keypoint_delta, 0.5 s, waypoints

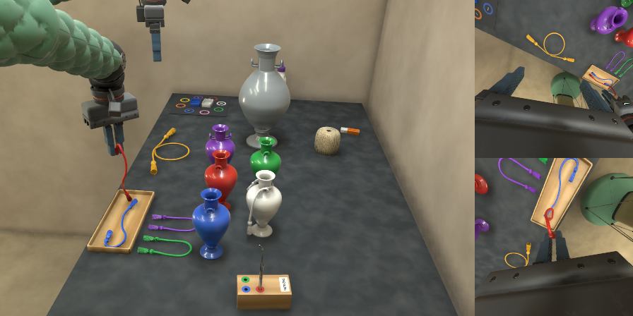R -268 483 868, 0 100 0, -80 0 -59, 9. L -207 330 1142, 0 100 0, 16 0 -99, 110. Camera 1448, 1 50 87, 100 -3 0

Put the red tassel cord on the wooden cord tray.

R497586433493500494506500503 L500500500500500501500500501
